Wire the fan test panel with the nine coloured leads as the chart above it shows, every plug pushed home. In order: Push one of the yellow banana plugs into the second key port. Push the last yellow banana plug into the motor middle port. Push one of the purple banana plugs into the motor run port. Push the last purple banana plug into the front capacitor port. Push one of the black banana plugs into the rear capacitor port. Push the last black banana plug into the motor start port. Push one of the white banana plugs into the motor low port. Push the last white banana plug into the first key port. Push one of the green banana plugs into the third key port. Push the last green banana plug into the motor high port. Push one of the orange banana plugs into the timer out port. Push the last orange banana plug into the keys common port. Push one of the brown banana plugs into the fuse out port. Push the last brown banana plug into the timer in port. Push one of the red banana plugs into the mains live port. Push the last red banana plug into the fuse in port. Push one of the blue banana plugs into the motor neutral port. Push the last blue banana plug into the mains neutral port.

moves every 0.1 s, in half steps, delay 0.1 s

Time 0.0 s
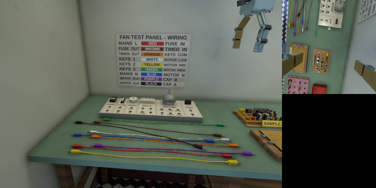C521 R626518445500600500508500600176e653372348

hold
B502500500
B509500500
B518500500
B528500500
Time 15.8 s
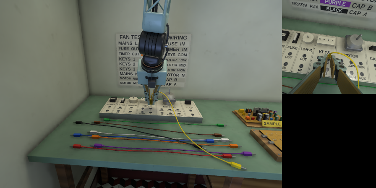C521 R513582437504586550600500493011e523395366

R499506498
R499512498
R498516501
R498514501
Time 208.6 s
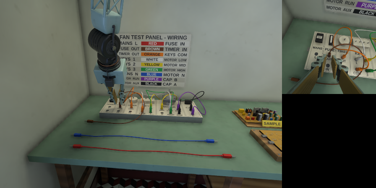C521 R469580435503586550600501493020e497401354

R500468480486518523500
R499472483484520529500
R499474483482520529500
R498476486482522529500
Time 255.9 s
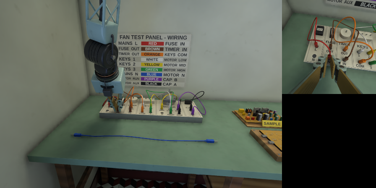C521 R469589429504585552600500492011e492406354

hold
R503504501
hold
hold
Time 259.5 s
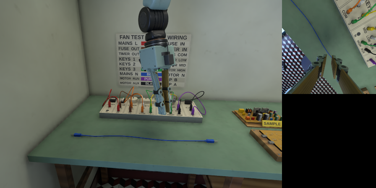C521 R524571391519596480569502573020e530384360

R549510483487472469500
R548514484488472468500
R544514485488474468500
R544518485488474468500
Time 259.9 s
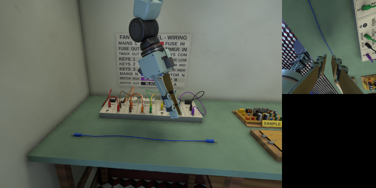C521 R535573388541588477553497585020e523392363

R542522486488474468500
R538526486488472468500
R534530488488472468500
R528536490489472470500
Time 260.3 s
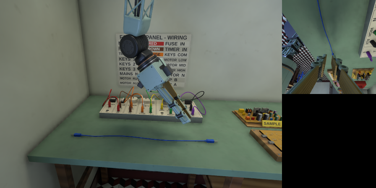C521 R544577385562576479537496593020e513403366

R525542493491472469500
R518546497491472469500
R512550497492470471500
R506550499493474475500
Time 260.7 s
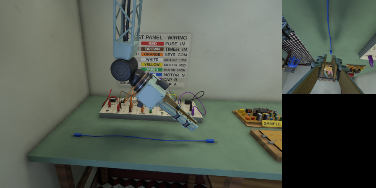C521 R549585383579560487518498598020e500420369

R504544498497482484500
R503534501
R502516499
hold
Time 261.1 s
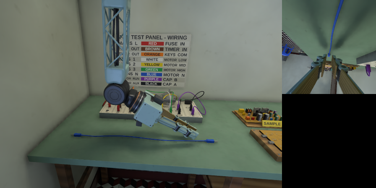C521 R550594383587549495506500600020e490436370

hold
R514502498
R534502498
R555500496
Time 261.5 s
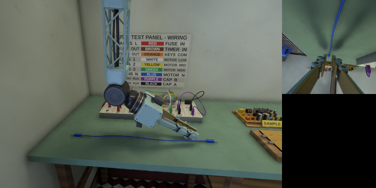C521 R551594383587550496505499600020e490436370

R566500496
R561510495
R549520498
R528522499
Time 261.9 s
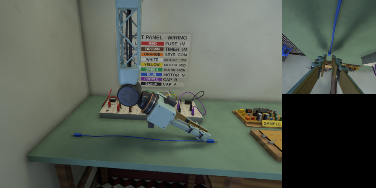C521 R563595382586550496505500600020e498435375

R511518500500498500500
R500512500
R500508500
R500506500500500500500
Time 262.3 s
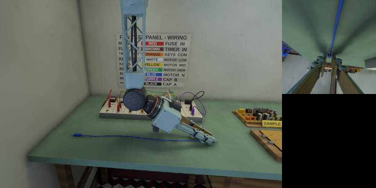C521 R567599382587550496505500600020e499439377

hold
R500502500500500500490
R500502500500500500490
R500502500501500502490
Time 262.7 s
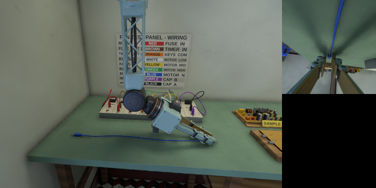C521 R567599382587549496505500600020e499440377

R500502500501500502483
hold
hold
hold
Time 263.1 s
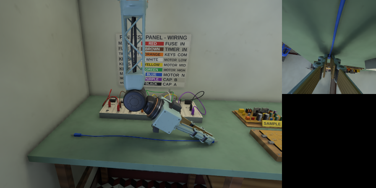C521 R567599382587550496505500600011e499440377

hold
R498486501
R498468501501502502500
R494456501504510509500
R489458500508518518500
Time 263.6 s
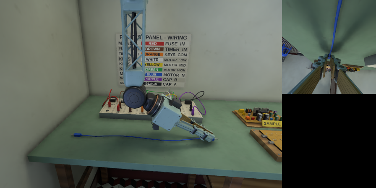C521 R567595382586551496505499600011e499436377

R487460501510526524500
R485462500513528525500
R483464501514528527500
R481466502514528527500
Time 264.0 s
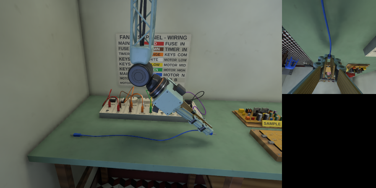C521 R564587382575565488522493597011e509419374

R481468502512528528500
R479470502512528528500
R479470502514528527500
R480470504516528528500
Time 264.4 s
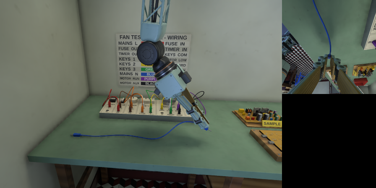C521 R560581382559579482542489590011e521402370

R478472505516528528500
R478474509516528528500
R477476512516526526500
R476476515516526526500
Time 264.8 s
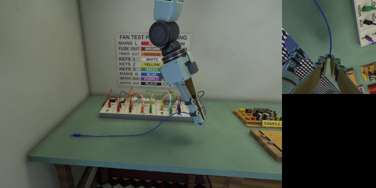C521 R555575384540590483560488579011e533388365

R475476517516528526500
R476478519517528525500
R475482524518528523500
R475482524518528523500
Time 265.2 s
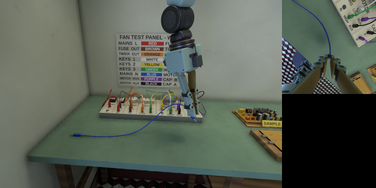C521 R550570387522597488576491565011e543378360

R474484526518528523500
R475484528520528522500
R474484531522528521500
R470486532523528518500
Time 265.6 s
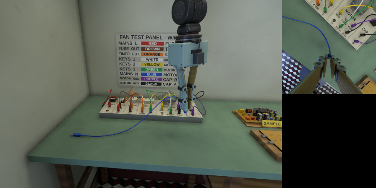C521 R545567393507600499588495547011e550372356

R472486536523526518500
R472488536522526517500
R477488532521522513500
R480492524517516508500
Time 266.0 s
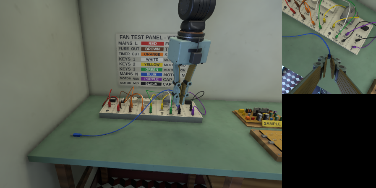C521 R539564400496599514596500529011e552369352

R483494521513512505500
R485494520513512505500
R475492528518518505500
R467492540524522505500
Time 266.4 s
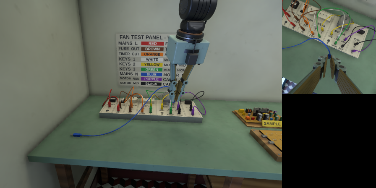C521 R535562405493597525598502519011e551368351

R463504551528524503500
R461518556529526503500
R470548546528524499500
R481576528524522494500
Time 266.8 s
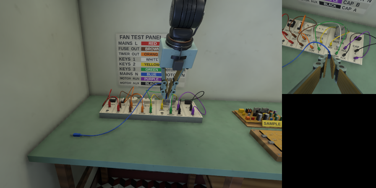C521 R528564415497591542600503501011e542372353

R493586514517516493500
R498574505
R499552509
R501536523
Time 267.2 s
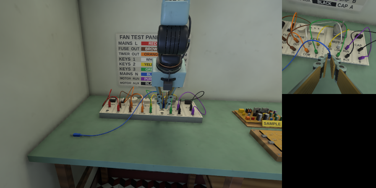C521 R527580418505586550600499492011e529388363

R503520532
R505504531
R501498522
hold
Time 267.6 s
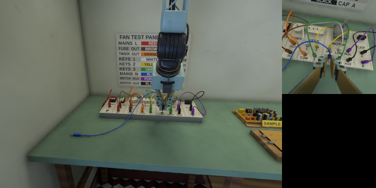C521 R527583424504587549600499492011e529393367

hold
hold
R500502500
R500508500
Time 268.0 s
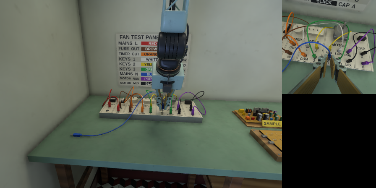C521 R527583425504587550600500493011e530393368

R500512500
R500514500
R500514500
R500514500
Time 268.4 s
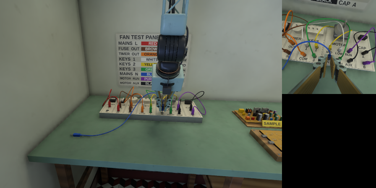C521 R527585424504587550600500493011e529395369

R500512500
hold
hold
R500502500500500500500
hold
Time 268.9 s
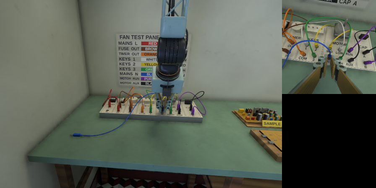C521 R527587424504587550600500493011e529397370

hold
R501506502
R501512502
R501520502
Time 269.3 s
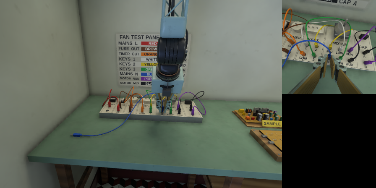C521 R527587424504586550600500493011e529397370

R502524504
R502524504
R502522506
R501524506
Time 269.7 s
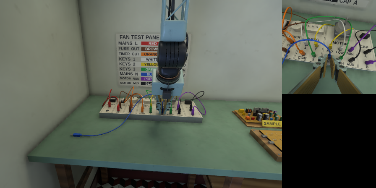C521 R527589424504586552600500493011e528399371

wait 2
R502522506
R502516504
R501508502
R501502502
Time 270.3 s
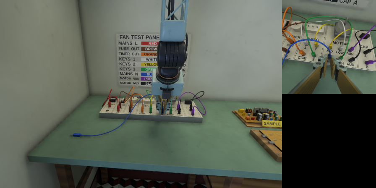C521 R527589424504586551600500493011e528399371

R503500501
R502498499
hold
hold
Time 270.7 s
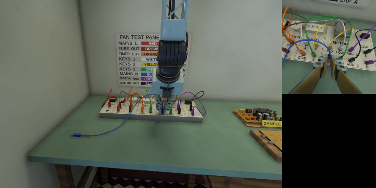C521 R527589424503586550600500493011e529398371

R502498499500502500510
R502498499500500500509
hold
hold
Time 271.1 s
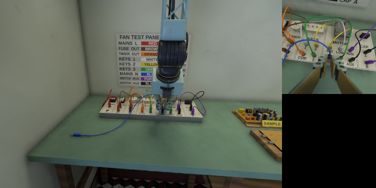C521 R527589424503586550600500493016e529398371

hold
hold
R498492496
R499478487
R497452473500502500500
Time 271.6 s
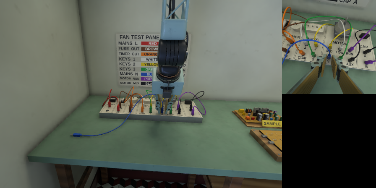C521 R527588424504586550600500493020e529398370

R497426458498504501500
R493412449493510505500
R490412446486520513500
R476428449481528517500
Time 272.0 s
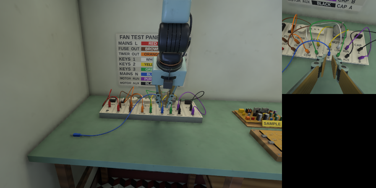C521 R526575416504587549599502490020e530384360

R456450454476528521500
R436474462475526522500
R429494472474524524500
R429506476474522526500
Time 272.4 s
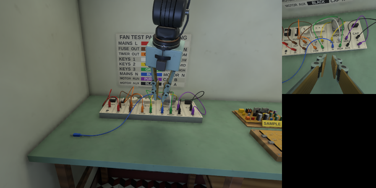C521 R518563407500593536595512470020e533371347

R434510483474522526500
R437510486475522528500
R437508490475522528500
R438508492476522530500
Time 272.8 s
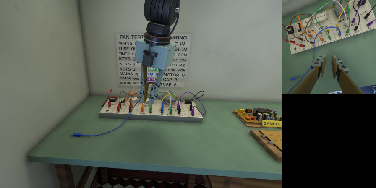C521 R505565402489597521585520452020e532372348

R440508491476522530500
R442508492477522532500
R444510491477520532500
R446510491477522532500
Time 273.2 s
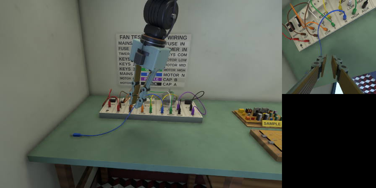C521 R493567399474596509572525435020e533376353

R446510491477522532500
R447512488477522532500
R448512490479520531500
R445512489479522531500
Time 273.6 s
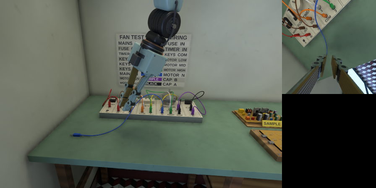C521 R482570396457590499555526421020e534382360

R444512487479522533500
R443514490479522533500
R442514488479522533500
R441518489479522533500
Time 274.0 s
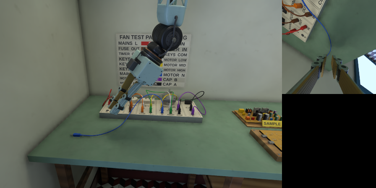C521 R471572394439579495537522410020e534391368

R441524489479522533500
R442536488479524531500
R447548488480526528500
R455562491481526528500
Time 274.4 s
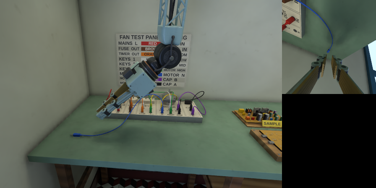C521 R459577391424565495518513403020e530405376

R468574496481528528500
R482572499485524522500
R493556499492514512500
R497534499498506505500
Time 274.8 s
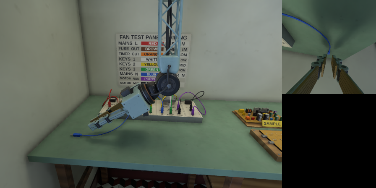C521 R452590389415552501500501400020e525428386

hold
R500506500
hold
hold
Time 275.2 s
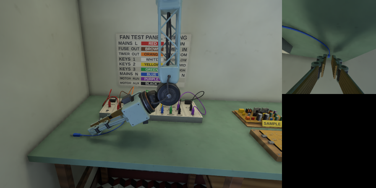C521 R451594389413550503497500400020e524434388

R483500501
R464500502
R444500502
R435502502
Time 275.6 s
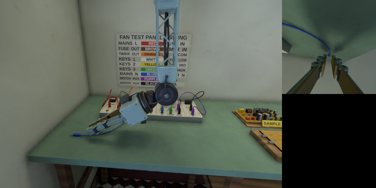C521 R448595390413550503497500400020e521434387

R438510503
R451520502500502500500
R473520503
R491520499
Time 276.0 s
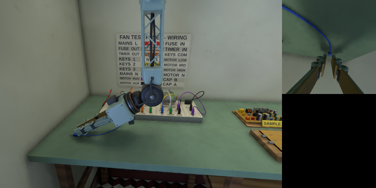C521 R436596390414550502497500400020e511436383

R500514500
R500510500
hold
hold
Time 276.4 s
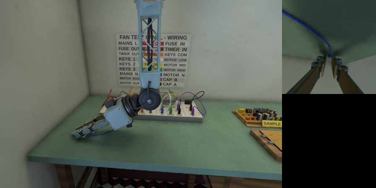C521 R435599390413550503497500400020e510439384

R500504500500500500490
R500504500500500500490
R500504500499500498490
R500504500499500498487
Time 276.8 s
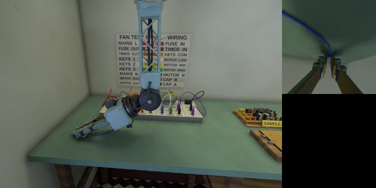C521 R435599390413549503497500400012e510440384

hold
hold
hold
hold
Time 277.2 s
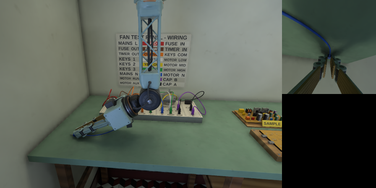C521 R434599390413550503497500400011e510439384

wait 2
R502486499
R504466500501500497500
R517434499509496492500
R530414498516492487500
R544402501523488482500
